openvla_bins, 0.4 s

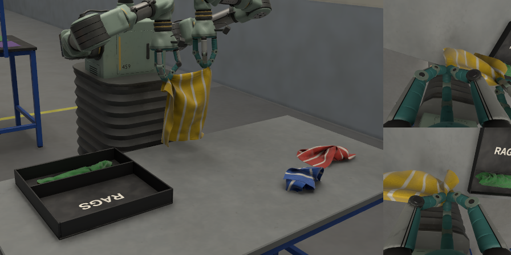R -86 -167 1491, 4 97 24, -98 8 -18, 1, tips 0 -10 145, 6 2 145, -7 4 146. L 48 -223 1576, 4 97 24, -6 24 -97, 0, tips 0 7 146, 6 -5 147, -6 -4 147. Base. Camera 655, 4 -94 -34

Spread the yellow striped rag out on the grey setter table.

125 130 132 132 157 138 45 128 128 128 128 128 128 128 128 128 126 129 131 134 138 134 58 128 128 128 128 128 128 128 128 128 128 128 128
